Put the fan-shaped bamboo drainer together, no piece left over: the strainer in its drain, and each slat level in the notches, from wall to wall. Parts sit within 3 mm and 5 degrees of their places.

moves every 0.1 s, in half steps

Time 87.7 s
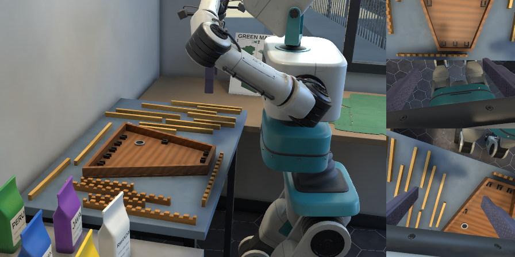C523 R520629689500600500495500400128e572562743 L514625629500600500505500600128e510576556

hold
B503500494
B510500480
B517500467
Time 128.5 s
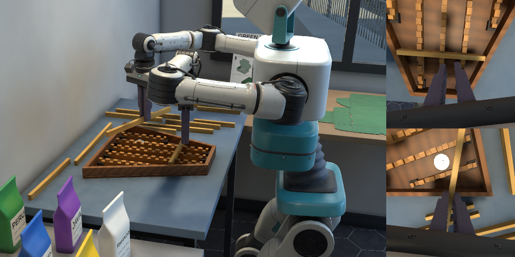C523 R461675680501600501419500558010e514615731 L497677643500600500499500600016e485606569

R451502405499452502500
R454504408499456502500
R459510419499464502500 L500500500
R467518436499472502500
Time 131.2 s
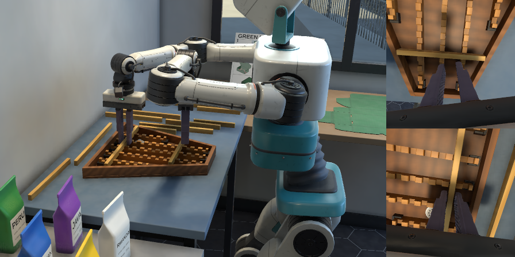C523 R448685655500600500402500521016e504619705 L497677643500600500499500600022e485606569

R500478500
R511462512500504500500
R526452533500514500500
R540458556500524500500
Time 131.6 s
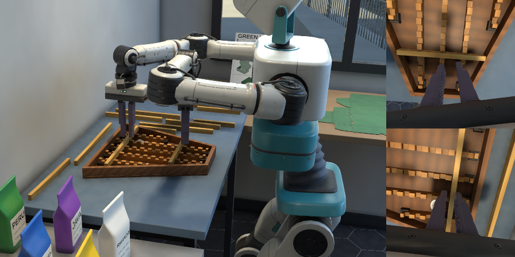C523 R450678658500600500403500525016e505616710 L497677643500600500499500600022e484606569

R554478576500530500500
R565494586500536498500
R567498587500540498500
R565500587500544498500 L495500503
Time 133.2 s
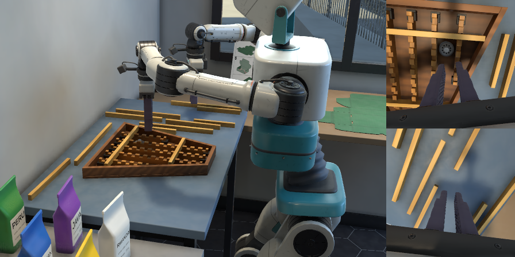C523 R505675731500600499490500599016e570616768 L466677667501600500499500600022e488610596

R518510525502510500500
R509510510500506500500 L498500500
R503504503
hold
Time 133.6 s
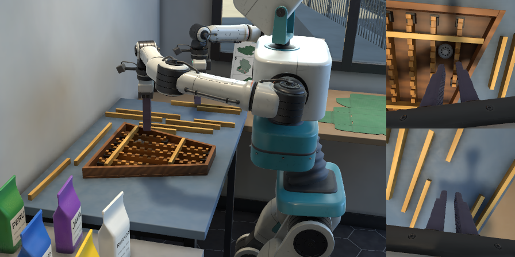C523 R508677734500600500495500600016e575617768 L465677668500600500499500600022e488610596

hold
hold
B500500495
B500500482
R500500502 L500500502 B500500464
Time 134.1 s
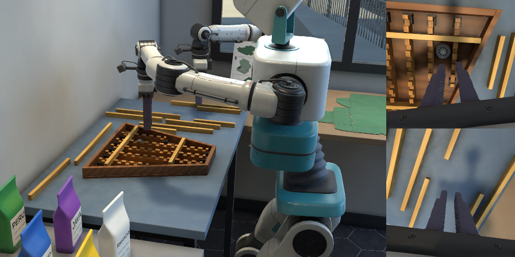C523 R509677735500600500496500600016e577617768 L465677669500600500500500600022e487610598

R503502503 B500500449
L503500503 B500500442
B500500444
B500500453
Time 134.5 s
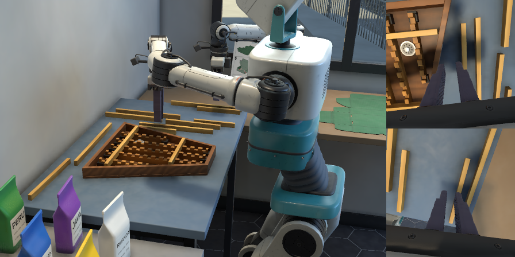C523 R529677747500600500514500599016e601617767 L474677690500600500517500598022e484610615

B500500468
hold
R498498499 L497500497
hold
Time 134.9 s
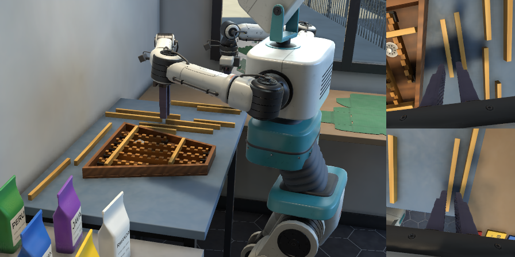C523 R536677750500600500519500598016e609617766 L478677695500600500523500597022e483610621

R498500500
hold
hold
hold
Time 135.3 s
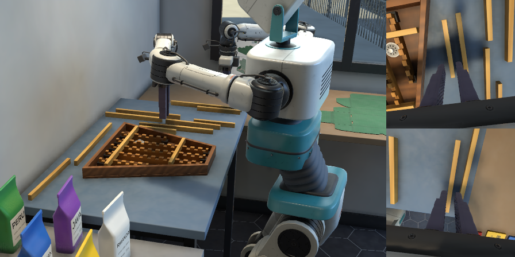C523 R535677750500600500519500598016e608617766 L478677695500600500523500597022e483610620

L500516500
L500532500
L500550500
L500560500
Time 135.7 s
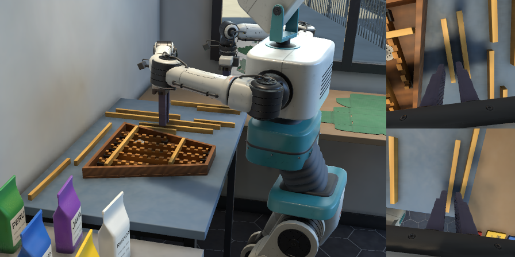C523 R535677750500600500519500598016e608617766 L478685695500600500523500597022e483613620

L500550502
L500530500
L500514500
hold
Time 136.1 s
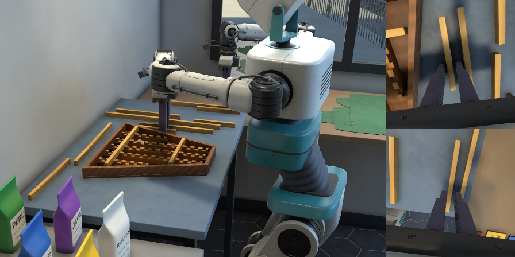C523 R535677750500600500519500598016e608617766 L478691695500600500523500597022e483617621

hold
hold
L500498500500500500478
hold
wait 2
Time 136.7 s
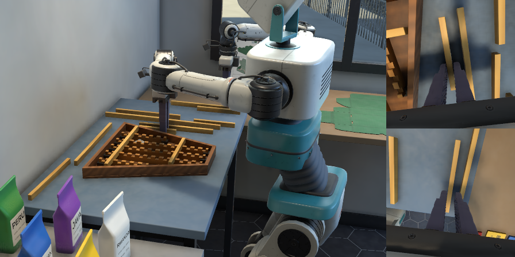C523 R535677750500600500519500598016e608617766 L478691695500600500523500597010e483617621

hold
hold
L500492500
L500480500
L503458493
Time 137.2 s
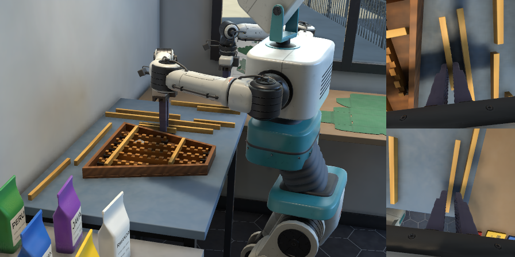C523 R535677750500600500519500598016e608617766 L478689695500600500523500597010e483616621

L509434484500498500500
L523430466500482500500
L537450440500458500500
L546474426498444499500
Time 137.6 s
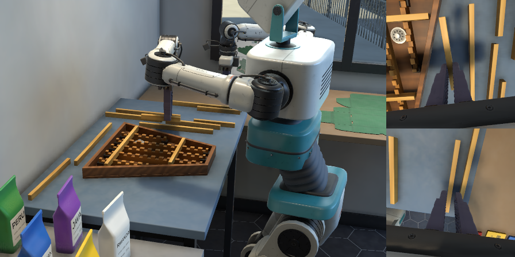C523 R535677750500600500519500598016e608617766 L482676688499600501507499600010e479608612

L548488423498438499500
L545496428500434498500
L543500430500434498500
L544502432498434499500
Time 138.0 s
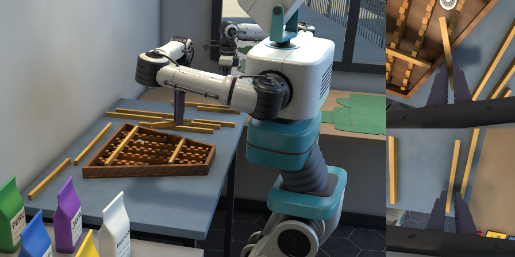C523 R535677750500600500519500598016e608617766 L492674672499600501460499592010e474605598

L542502433498436499500
L542502433500436498500
L544502432500434498500e495486452
L543502430500436498500e499480453
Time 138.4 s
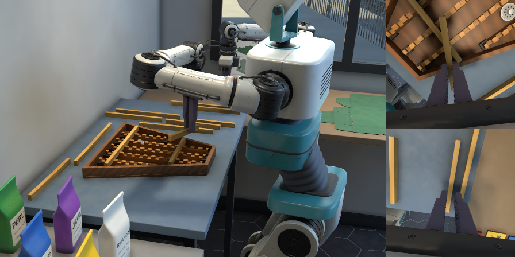C523 R535677750500600500519500598016e608617766 L502675657499600501421499562010e472603588

L545506428498438499500e500484455
L540512435498446499500e500494463
L533520449500458498500e497506468
L521524466500474498500
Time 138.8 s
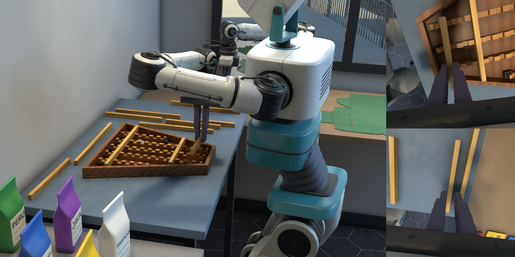C523 R535677750500600500519500598016e608617766 L510677643500600501403500526010e472601579

L509522484498488500500
L501516498
L500508502500500500500
hold
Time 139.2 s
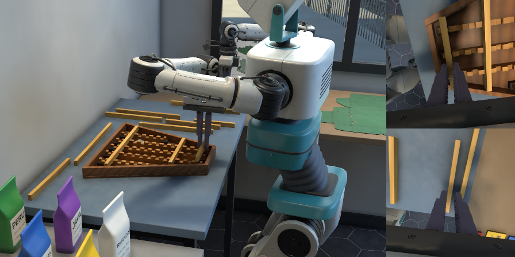C523 R535677750500600500519500598016e608616766 L512681641500600500402500521010e472603578

hold
hold
R500516500500500500503 L500504500
R500532498 L500508500
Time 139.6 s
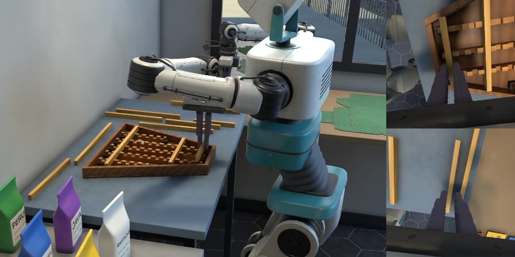C523 R535678750500600500519500598016e608617766 L511681641500600500402500521010e472603578

R500550498 L500514500
R502560500 L500518500
R500548500 L500516500
R500530500 L500512500
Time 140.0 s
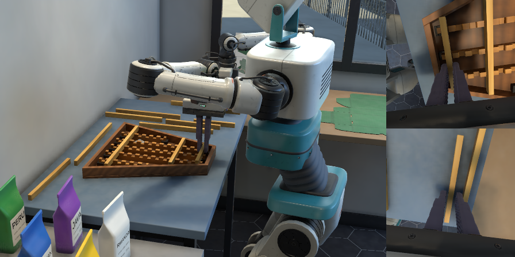C523 R535689749500600500519500598019e608619766 L511685641500600500402500521010e471605579

R500514500 L500506500
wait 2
R500500500500500500481 L500502500500500500510
L500502500500500500506
hold
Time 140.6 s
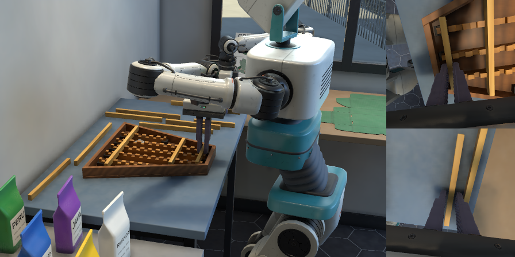C523 R535691749500600500519500598019e608619766 L511685641500600500402500521010e471605579

hold
hold
hold
R500498500 L500496500
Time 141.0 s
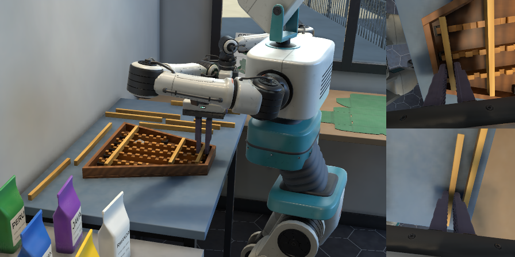C523 R535691749500600500519500598010e608619766 L511685641500600500402500521016e471605579

R500486500 L500486500
R500468498 L496472501
R495444487 L477458505
R489430472500498500500 L451450511
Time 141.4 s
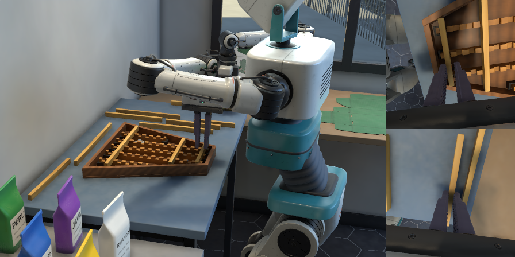C523 R535684748500600500519500598010e608618766 L509680642500600500402500521016e472603577

R481440443500484500500 L426466515501500504500
R470462417500472498500 L406484518502500508500
R466482405500464498500e417492503 L396496520502500510500e501500487
R467494401500462500500 L394500520502500510500e501500496
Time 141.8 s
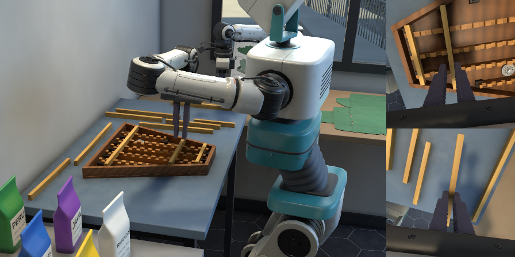C523 R529675732500600500501500600010e594616767 L490675645496600501402495521016e472601573

R467498401500458500500 L394500522503500512500
R467500401498456500500 L394500522503498512500
R465500401498454500500 L394500522503498512500
R465500401498454500500 L396500522502500510500
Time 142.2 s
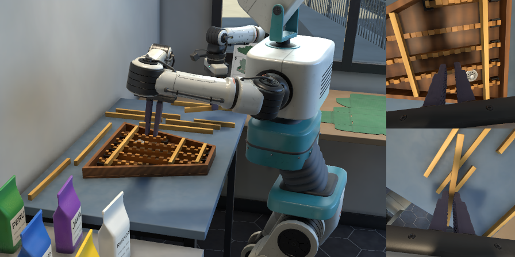C523 R522675710500600501468499595010e572616764 L467675650488599502403488520016e472603574

R465500401498452500500 L396500522502500508500
R467500401498452500500e405494452 L396500522502500508500e499506515
R467500401498452500500e409492443 L397500524e499504533
R467500401499452502500 L399500523501500504500e500504545
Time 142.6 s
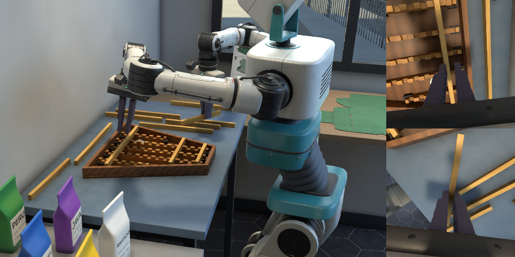C523 R514675688501600500436500577010e550615753 L444675655484599503403484520016e472604580

R465502403498452500500 L403504523
R465500401498454500500 L408510521
R467500401498456500500 L426520517
R467500403499458502500 L447526512
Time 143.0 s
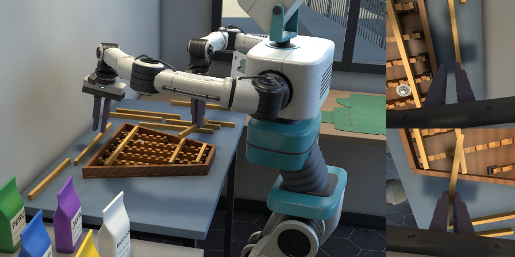C523 R506675666501600500413501549010e533615736 L424677659484599503403484520016e472608591

R468502405499462502500 L471524509
R469508411499466502500 L489518507
R475516428498474500500 L497512503
R482522449498482500500
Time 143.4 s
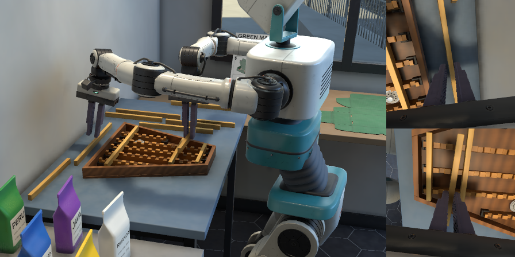C523 R500677647501600500403500525010e523616718 L420681659484599503403483520016e472611595

R490522474499490502500
R496520493
R500510500500500500500
hold
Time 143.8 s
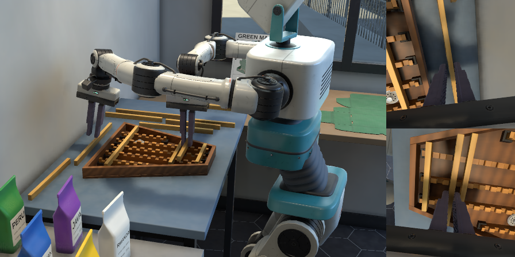C523 R499681644500600500402500521010e522618715 L420681660483599503403483520016e472611595

R500500500
hold
L500502500500500500510
R502504501 L498514500
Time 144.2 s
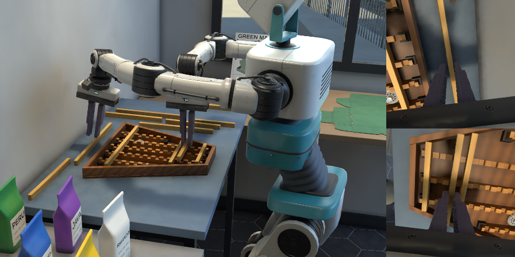C523 R499681644500600500402500521010e522618715 L420681660483599503403483520016e472611595

R502510501 L496530501
R500516500 L494538501
R500518500 L494538501
R500516498 L494526501
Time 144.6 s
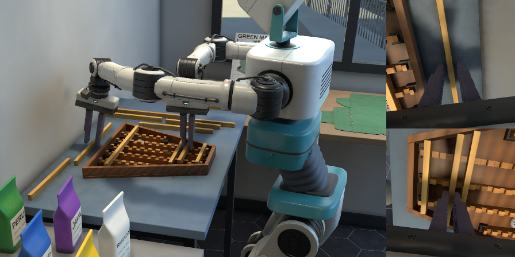C523 R499684644500600500402500521010e522619715 L419689660483599503403483520026e473615596

R500512500 L498516500
R500506500
L500502500
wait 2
R500500500500500500510 L500500500500500500474
R500500500500500500506
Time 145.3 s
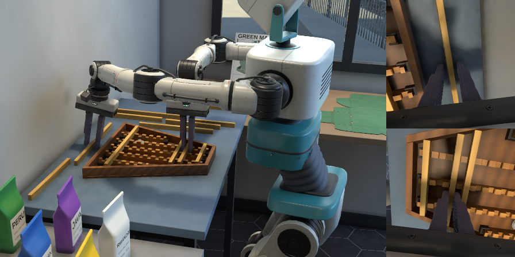C523 R499685644500600500402500521010e522620715 L419691660483599503403483520026e473616596

hold
hold
hold
hold
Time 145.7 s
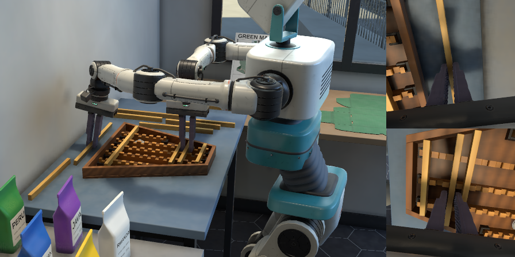C523 R499685644500600500402500521016e522620715 L419691660483599503403483520010e473616596

R500494500 L500494500
R500480500 L500482500
R503464512500494500500 L501458498
R510452533500482500500 L505434495
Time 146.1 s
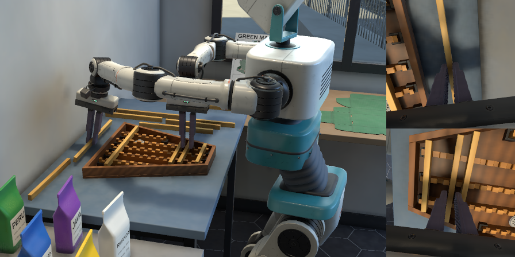C523 R499681645500600500402500519016e522618716 L419686660483598503404483520010e473613596

R516456560500468500500 L523430482
R521474581500454500500 L549446462499500496500
R524492595500444500500 L565470446497500488500
R525498597500438498500 L572492440495500477500
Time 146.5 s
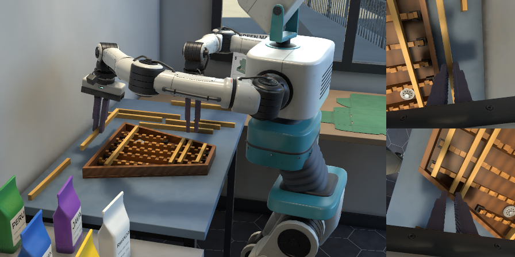C523 R503675659499600500400499492016e530615732 L426675654484599503403484520010e471606584

R524500595501436498500 L566510448494502475500
R523502591502436500500 L549524462495502481500
R523500589502436500500 L530528477497500488500
R521500592502436500500 L512524491
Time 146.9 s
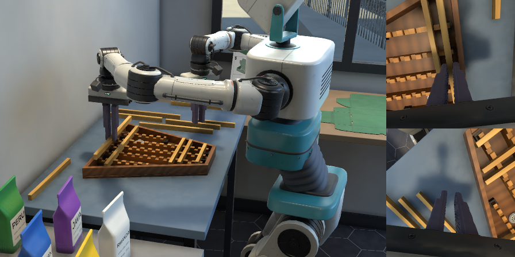C523 R508675679499600499415499447016e544617748 L438678644499600500402499521010e471608576

R524500593502436500500 L502516500
R524500595502436500500
R524504593502440500500
R523508591501444498500 L500500500
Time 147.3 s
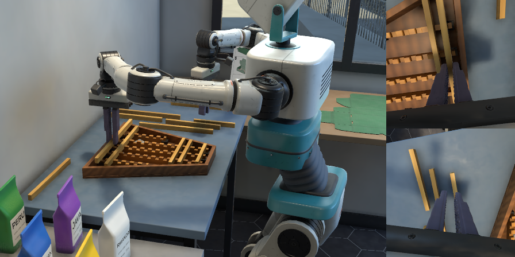C523 R514675703499600500454499411016e562618760 L439680644500600500402500521010e471609576

R519514582501454498500
R515522564500470500500
R509524541500484500500
R506522517502492500500
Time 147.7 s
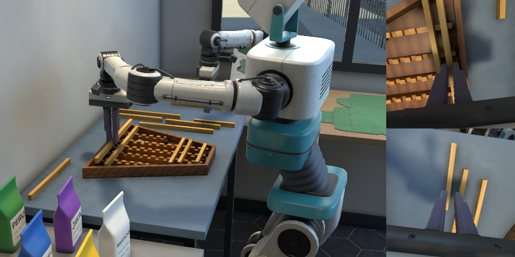C523 R517679717500600499478499403016e575621765 L439680644500600500402500521010e471609576

R501516504
hold
hold
R500500500
hold
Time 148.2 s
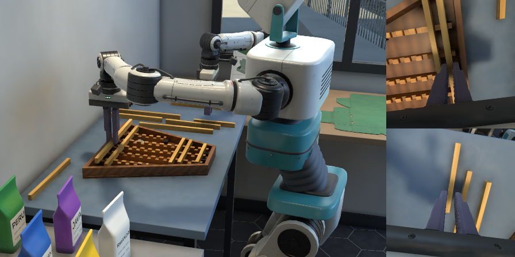C523 R517681717500600500479500402016e575621765 L439680644500600500402500521010e471609576

R500508500500500500506 L500502500
R500524500 L500506500
R500536500 L500512500
R500538500 L500518500
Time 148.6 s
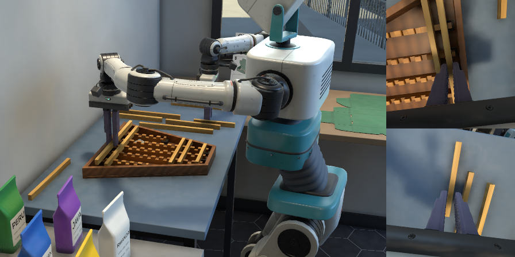C523 R517687717500600500479500402020e576623765 L439682644500600500402500521010e471610576

R500532500 L500520500
R500522500e502500501 L500516500
R500512500 L500508500
R500504500 L500502500
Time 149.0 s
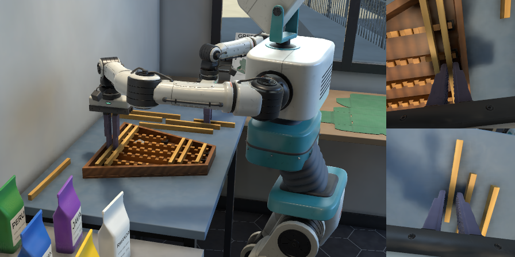C523 R517691717500600500479500402022e576624765 L439685644500600500402500521010e471612576

hold
hold
R500500500500500500478 L500500500500500500510
L500500500500500500506
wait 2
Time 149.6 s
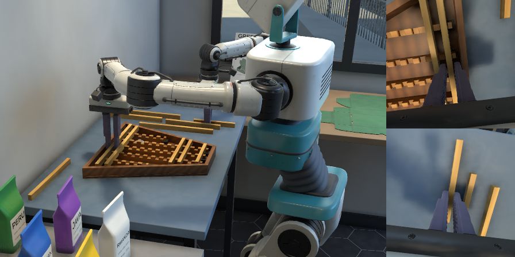C523 R517691717500600500479500402010e576624765 L439685644500600500402500521016e471612576

R500498500 L500498500
R500486500 L500484500
R500468498 L495468497500500502500
R496444484500502500500 L479456478501500506500
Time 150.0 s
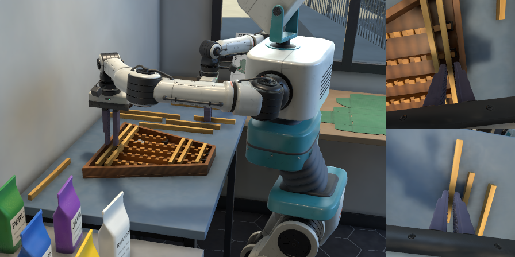C523 R517686717500600500479500402010e576623765 L438680643499600500402499521016e471610576

R494428464500508500500 L459454456503500512500e507472457
R489440435500526500500 L436468437505502523500
R486462411500546500500 L423486425508502535500
R485482399500558498500 L418496420508502535500
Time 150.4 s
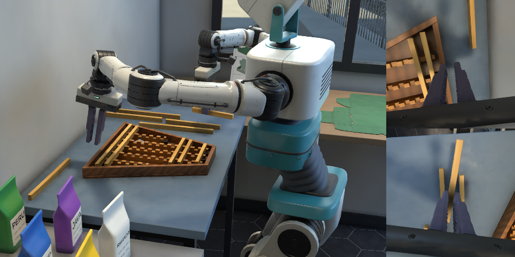C523 R515675701500600500455500411010e564618761 L423674629479598505405478521016e473606562

R482494397500562500500 L419498418507502529500
R483500401498566500500 L424504421505502519500
R484500405498568500500 L431510424502502510500
R485500407498566500500 L444518437
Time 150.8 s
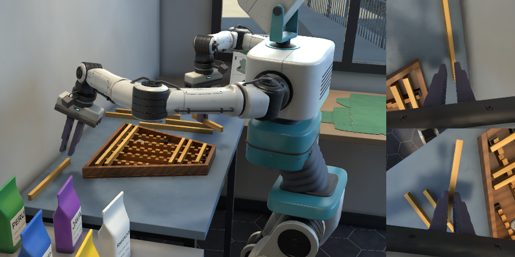C523 R511675680500600501418501443010e544617748 L407676612467594508408466522016e477609549

R485500407498566500500 L459526454
R484500405498566500500e438490426 L478528474
R484500403499566502500e443484423 L491522490
R484504403499564502500 L498512499
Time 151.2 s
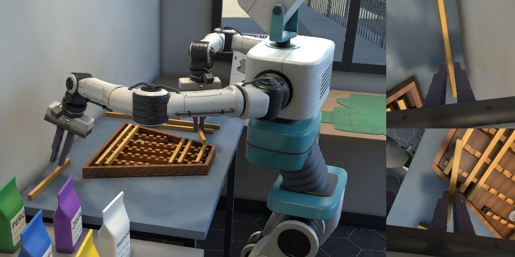C523 R508675661500600501401500483010e530615732 L403681607467594508408466522016e477612547

R484508405498558500500
R486514421498546500500
R491520443500532502500
R495522470498518500500
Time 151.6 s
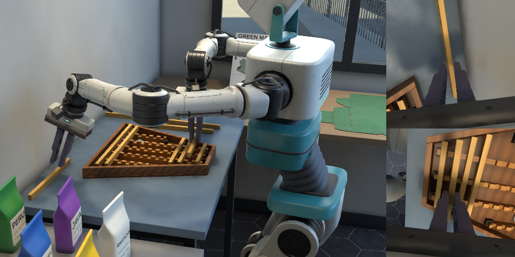C523 R505678644500600501402500519010e522615716 L403681607467594508408466522016e477612547

R500520490498506500500
R500512500
R500504502
hold
hold
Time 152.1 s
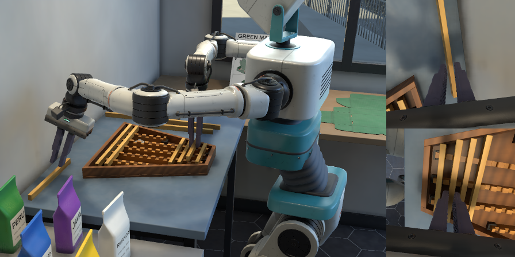C523 R505681643500600500402500521010e522617716 L403681607467594508409466522016e477612547

R500504500 L496514501500500502506
R502510500 L490528502
R502516500 L488536503
R500518500 L488532503
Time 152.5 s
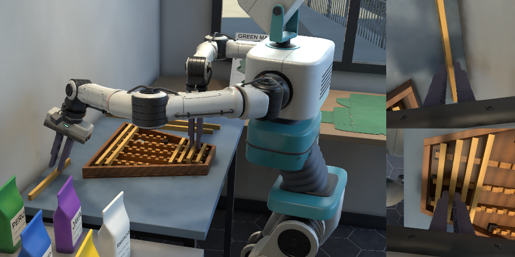C523 R505683643500600500402500521010e522618716 L401686607466594508409465522019e477614549

R500516500 L490524502
R500512502 L494514501
R500506502 L498508500
R500502500
